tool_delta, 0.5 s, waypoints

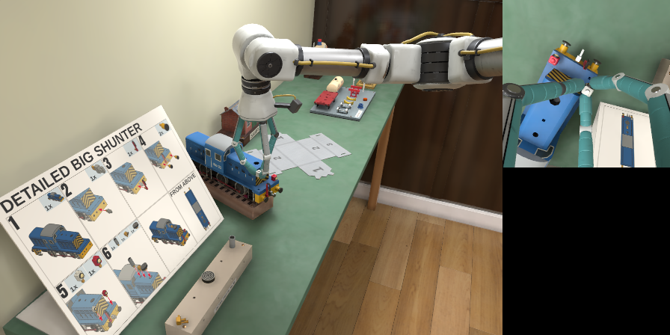R 22 535 881, 5 100 5, -67 7 -73, 9, tips 0 -9 200, 11 5 200, -10 5 200. Base. Camera 676, 0 51 86, 100 -1 0

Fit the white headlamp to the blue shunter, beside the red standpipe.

R500502526500500500491t500501500i491498498m510498497 B500500500
